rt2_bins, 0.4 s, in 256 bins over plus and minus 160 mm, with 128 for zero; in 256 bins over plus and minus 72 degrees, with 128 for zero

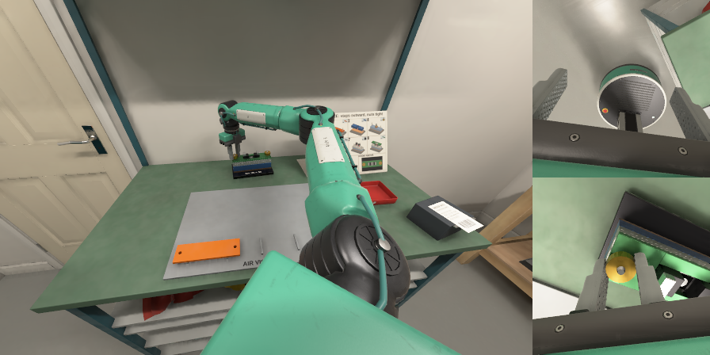R 622 -630 97, 0 0 -100, -21 -98 0, 28. L 670 209 326, 0 0 -100, 0 -100 0, 110. Base. Head -58 36. Camera 102 -76 509, 43 -69 -59, -85 -53 0

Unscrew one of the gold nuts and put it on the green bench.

0 128 128 127 128 128 129 166 128 128 128 128 128 128 0 128 128 128 128 128
